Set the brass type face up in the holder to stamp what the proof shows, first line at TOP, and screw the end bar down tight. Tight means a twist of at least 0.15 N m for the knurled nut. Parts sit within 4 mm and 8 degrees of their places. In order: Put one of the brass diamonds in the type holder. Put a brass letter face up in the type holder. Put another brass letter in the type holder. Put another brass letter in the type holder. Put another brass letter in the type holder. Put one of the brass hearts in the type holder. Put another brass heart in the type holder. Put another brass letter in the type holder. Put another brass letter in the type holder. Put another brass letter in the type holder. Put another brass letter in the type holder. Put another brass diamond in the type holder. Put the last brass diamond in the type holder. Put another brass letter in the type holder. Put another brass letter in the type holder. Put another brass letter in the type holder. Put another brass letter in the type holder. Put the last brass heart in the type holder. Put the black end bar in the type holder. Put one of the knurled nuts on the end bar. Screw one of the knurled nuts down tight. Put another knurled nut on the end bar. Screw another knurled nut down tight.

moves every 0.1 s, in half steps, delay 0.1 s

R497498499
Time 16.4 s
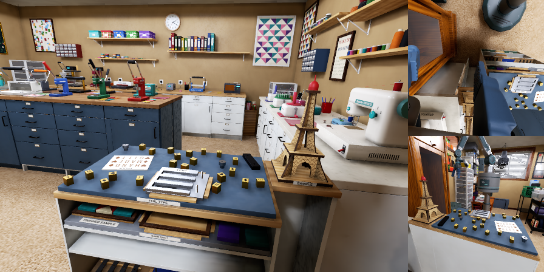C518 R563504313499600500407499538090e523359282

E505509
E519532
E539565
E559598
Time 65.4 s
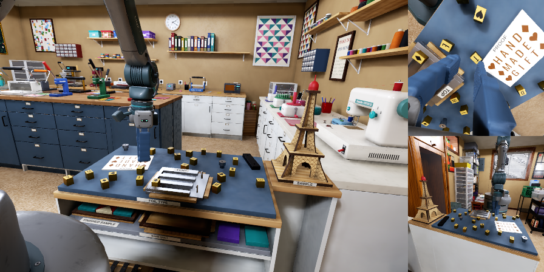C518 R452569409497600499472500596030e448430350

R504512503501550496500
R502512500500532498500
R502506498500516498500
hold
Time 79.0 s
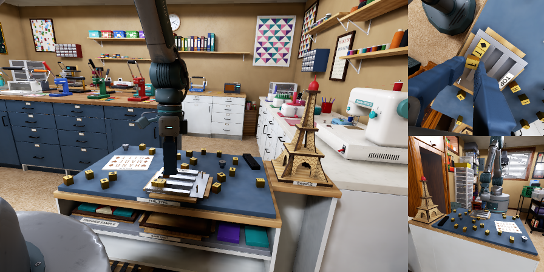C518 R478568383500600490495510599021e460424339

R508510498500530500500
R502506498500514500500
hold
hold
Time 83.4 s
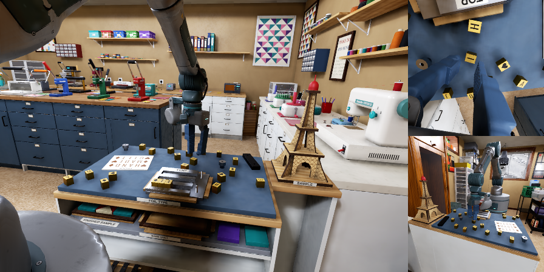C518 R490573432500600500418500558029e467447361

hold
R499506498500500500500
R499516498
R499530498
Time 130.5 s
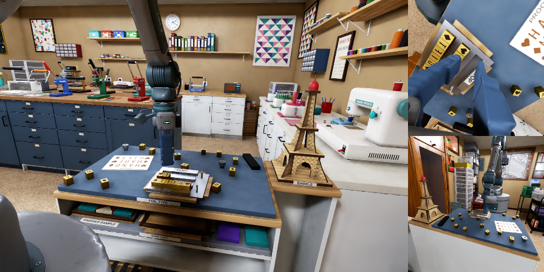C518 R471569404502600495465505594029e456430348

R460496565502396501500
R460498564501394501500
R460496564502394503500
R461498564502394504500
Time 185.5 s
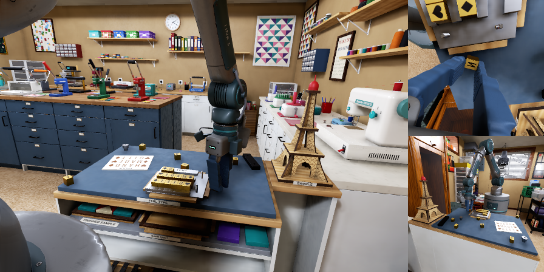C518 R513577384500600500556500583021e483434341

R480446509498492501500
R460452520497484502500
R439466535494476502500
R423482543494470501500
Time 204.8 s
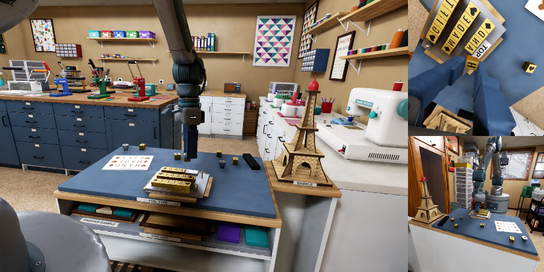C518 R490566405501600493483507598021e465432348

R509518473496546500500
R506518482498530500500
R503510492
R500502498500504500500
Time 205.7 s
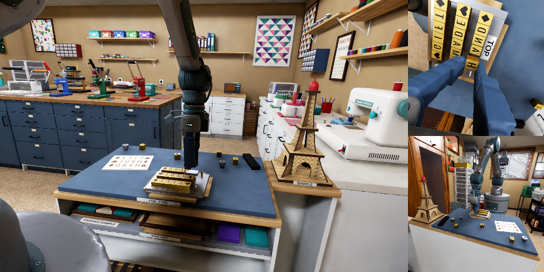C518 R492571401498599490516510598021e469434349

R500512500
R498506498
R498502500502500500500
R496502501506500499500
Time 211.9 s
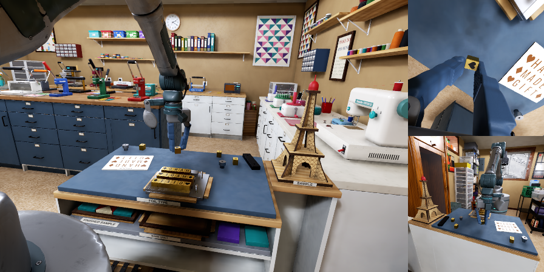C518 R473572439500600500404500472021e458449365

R529466452500570498500
R537476439501590496500
R544486430498600496500
R542494429497602496500
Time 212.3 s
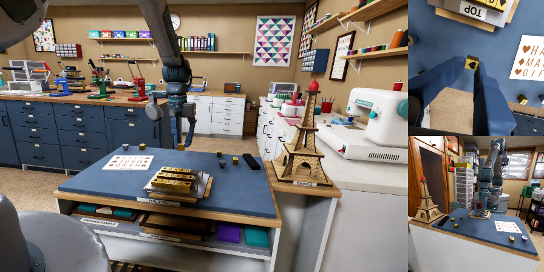C518 R479566428503600500404503527021e459440358

R543498430497602497500
R542498431495600496500
R541498432494600497500
R538502431495598496500
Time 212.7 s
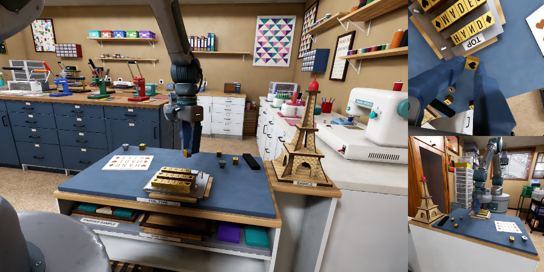C518 R489566414503600494448506585021e464435352

R534508439496588498500
R526512451496572499500
R518514466496550500500
R512514478498530500500
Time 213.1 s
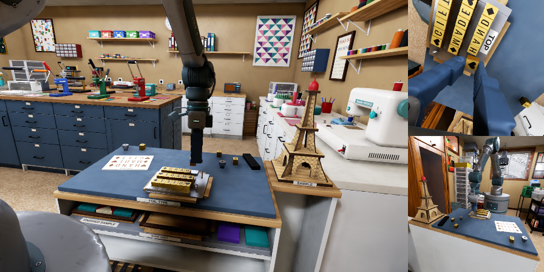C518 R495568402499600490506510599021e469434348

R505508487498514500500
hold
hold
R500498500
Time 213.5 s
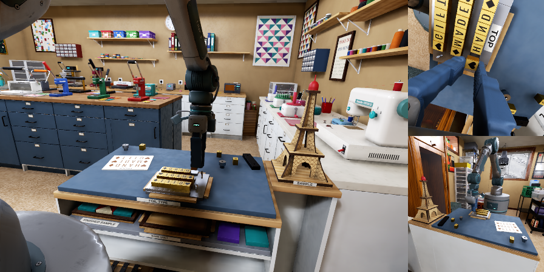C518 R496570400498599489515511598021e471435348

hold
R500506498
R498518498502500500500
R496524499
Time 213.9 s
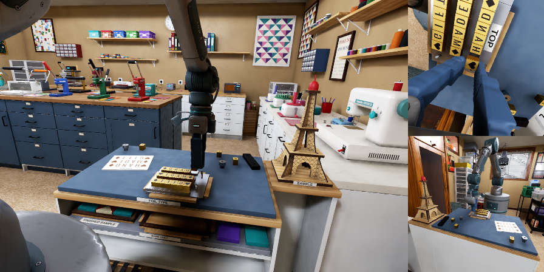C518 R497572400498599490515511598021e471435349

R498518500
R498510500
R498504500502500500500
R496502501504500499500
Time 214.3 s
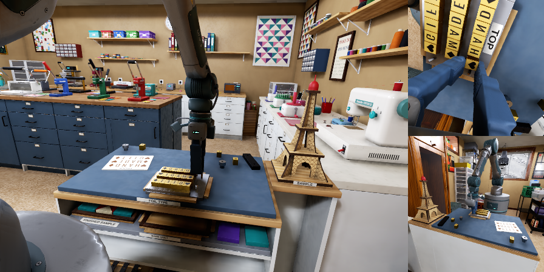C518 R496576400498599490515510598021e472437351

R496502501506500499500
R496500499506500499500
hold
hold
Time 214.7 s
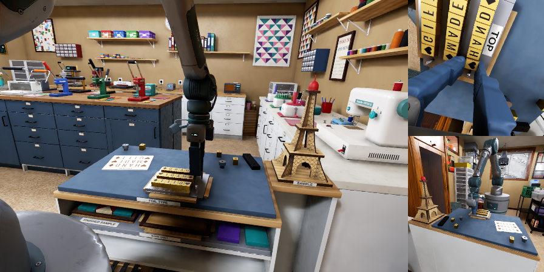C518 R496576400499600494515506599021e472437350

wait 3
R498498500
hold
hold
R498498500500500500503
hold
hold
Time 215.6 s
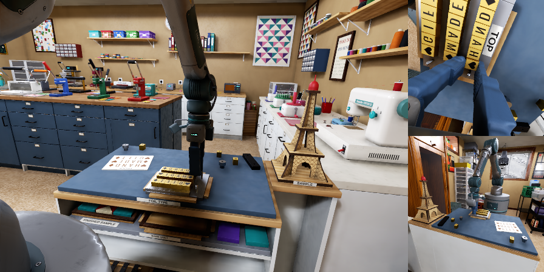C518 R496576400499600493515507599021e472437350

hold
hold
hold
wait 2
R498486498
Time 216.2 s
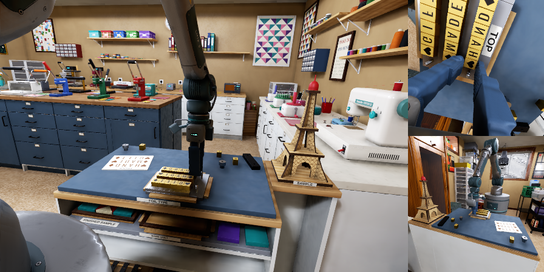C518 R495577401499600493515507599024e472437351

R498474498
R500460498
R502456500500498500513
R516470510502482500500
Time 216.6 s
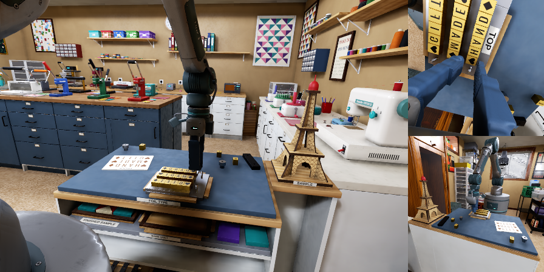C518 R495571401499600494515506599024e471434348

R534490523502460500500
R556500538502436500500
R571498549502420500500
R578496554502410500500
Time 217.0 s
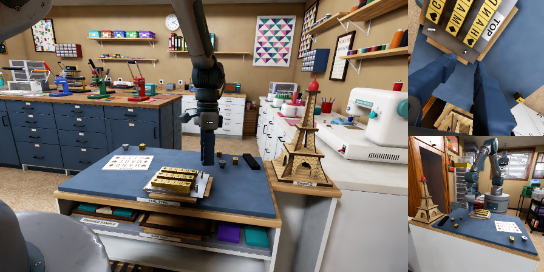C518 R504569407501600495480505598037e473436349

R578496556504408499500
R578498556504408500500
R576498555503408500500
R576500554501408501500
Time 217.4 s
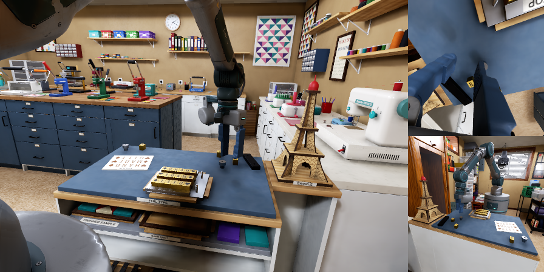C518 R521568419502600498423503563037e481445353

R572502552501412502500
R565508545503422501500
R552512537502436499500
R536518525500454500500
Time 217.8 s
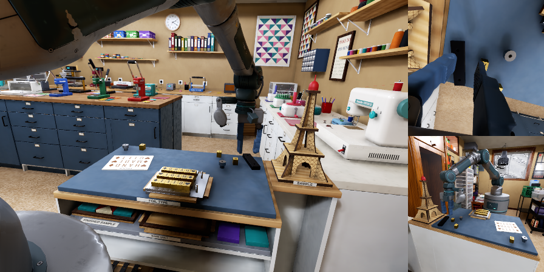C518 R536570430500600500400500507037e489459359

R520520517500472500500
R508512508502486498500
hold
hold
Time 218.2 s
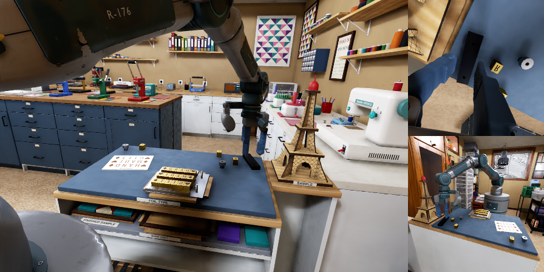C518 R541574434500600500401500488037e493468361

hold
R498510500
R498524502500502500500
R498534502
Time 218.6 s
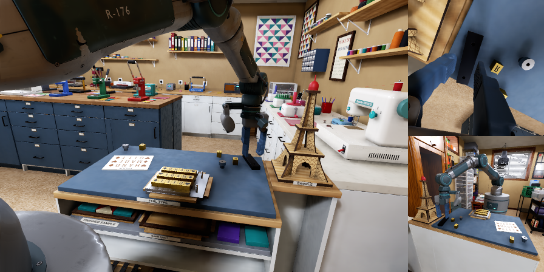C518 R541575434500600500401500489037e493468361

R498532500500500500497
R500520498
R504508498
hold
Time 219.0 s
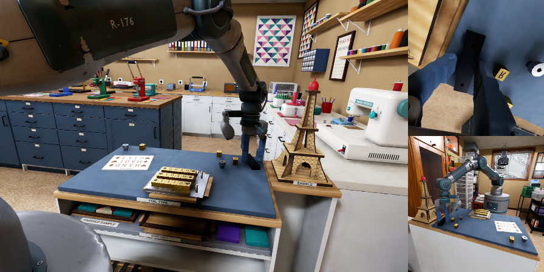C518 R541582434500600500401500489034e494472363

hold
R498498498500500500465
hold
hold
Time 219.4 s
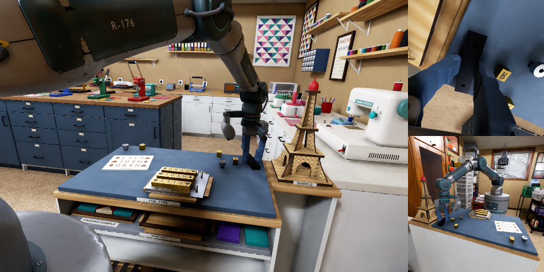C518 R541582434500600500401500489029e494473363

hold
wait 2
R496488498
R496478498
R498458498
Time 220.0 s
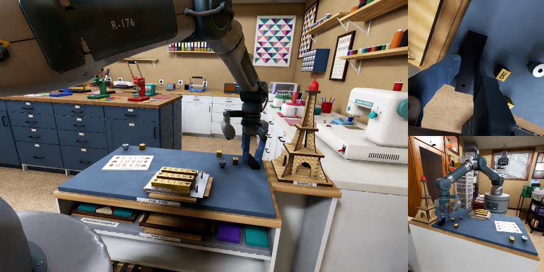C518 R541581434500600500401500489029e494473363

R496446496500504500500
R489444489500520500500
R480452480500542500500
R469462467500566500500
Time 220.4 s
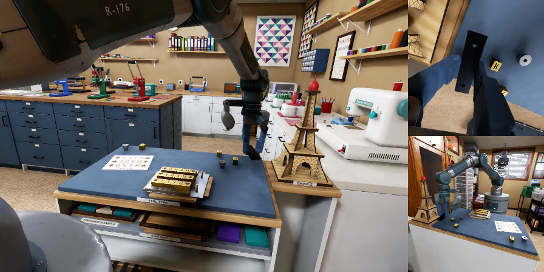C518 R540571433500600500400500500029e493466361

R462468456500586500500
R458476453500596502500
R458484452501598502500
R459492452501596502500
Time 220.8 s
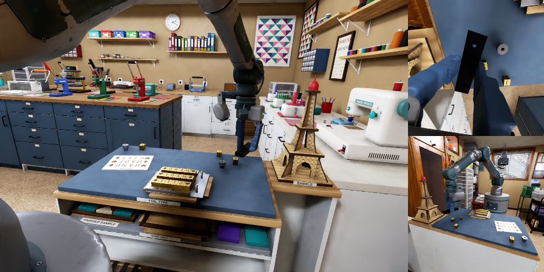C518 R532566424500600500420500560029e488453355

R457494452500596500500
R458496452500596500500
R460496452499598502500
R459496451501598503500
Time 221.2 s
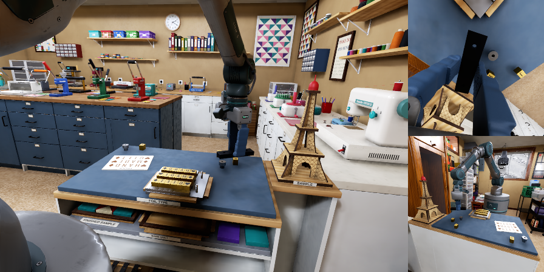C518 R524565414500600501479499598029e484443350

R459498453500598500500
R459498453500596500500
R459498453500596500500
R458498451501598502500
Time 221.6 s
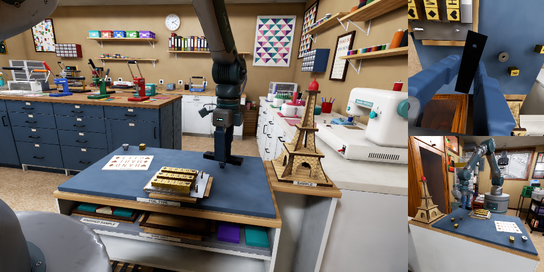C518 R516565404501600501549499587029e479435345

R458500454501598502500
R459504453499596501500
R460506453499594502500
R464508458500584500500
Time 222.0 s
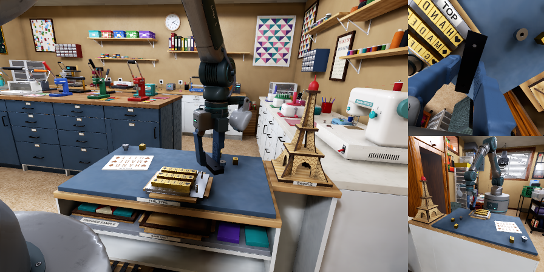C518 R507566394501600500594499533029e475429340

R471510466500568500500
R480512476500548502500
R488510484500530502500
R493506491500514500500
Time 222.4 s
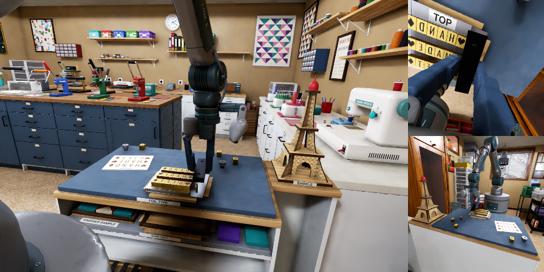C518 R502569388501600500599499488029e473427338

hold
hold
hold
R498500498
R498506498
